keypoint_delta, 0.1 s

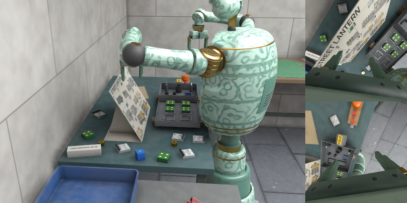R 287 483 2015, -1 100 0, 91 1 42, 110. L -103 501 1502, -4 99 13, 94 -1 35, 80. Base. Camera 792, 0 39 92, 100 0 0

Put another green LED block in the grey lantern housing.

R500500500 L449489478491500510497498495 B500500500
